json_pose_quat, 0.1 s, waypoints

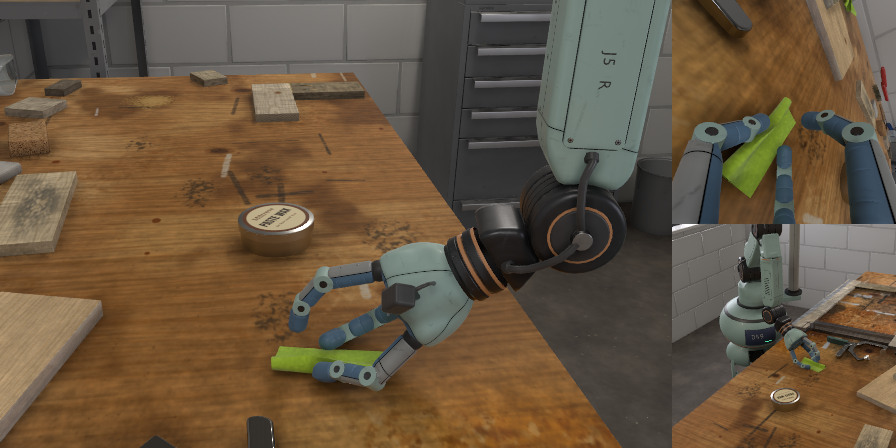R 472 119 23, 70 42 -58, 69 -59 41, 39, tips 0 -26 146, 25 15 146, -24 14 147. Camera 148 537 401, 54 -73 -43, -80 -60 1
{"arm": {"position": [0.472, 0.119, 0.023], "rotation": [0.003, -0.765, -0.450, -0.460], "gripper": 0.039, "thumb": [0.000, -0.026, 0.146], "index": [0.025, 0.015, 0.146], "middle": [-0.024, 0.014, 0.147]}}

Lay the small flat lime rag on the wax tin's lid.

{"arm": {"position": [0.471, 0.119, 0.022], "rotation": [0.005, -0.769, -0.451, -0.453], "gripper": 0.034, "thumb": [0.000, -0.023, 0.146], "index": [0.022, 0.013, 0.146], "middle": [-0.022, 0.012, 0.147]}}
